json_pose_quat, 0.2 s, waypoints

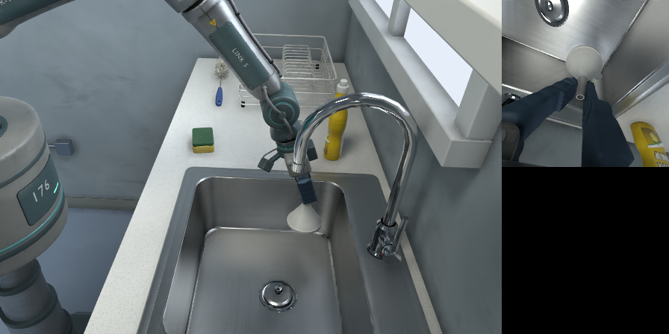R 742 93 943, 33 4 -94, -12 99 0, 15. Camera 632 -647 1554, -3 81 -59, 100 5 2
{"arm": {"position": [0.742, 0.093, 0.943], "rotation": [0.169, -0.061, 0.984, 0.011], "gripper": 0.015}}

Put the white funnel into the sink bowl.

{"arm": {"position": [0.743, 0.084, 0.889], "rotation": [0.170, -0.070, 0.983, 0.015], "gripper": 0.010}}
